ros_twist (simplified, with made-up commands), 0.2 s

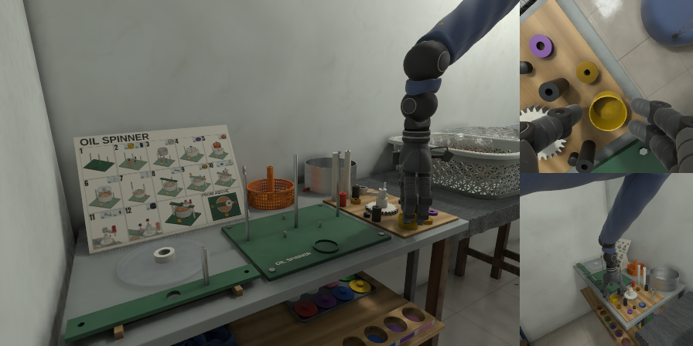R 701 -2 52, 0 0 -100, -70 71 0, 58, tips 0 -41 177, 15 39 178, -15 39 178. Base. Camera 289 691 353, 83 -50 -25, -53 -85 -4

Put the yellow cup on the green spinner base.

twist: {linear: {x: -0.001, y: 0.005, z: -0.040}, angular: {x: 0.00, y: 0.00, z: 0.00}}
gripper: {position: 0.041}
thumb: {thumb_x: 0.000, thumb_y: 0.062, thumb_z: 0.000}
index: {index_x: 0.000, index_y: -0.061, index_z: 0.000}
middle: {middle_x: 0.000, middle_y: -0.061, middle_z: 0.000}
cmd_vel: {linear: {x: 0.000, y: 0.000}, angular: {z: 0.00}}
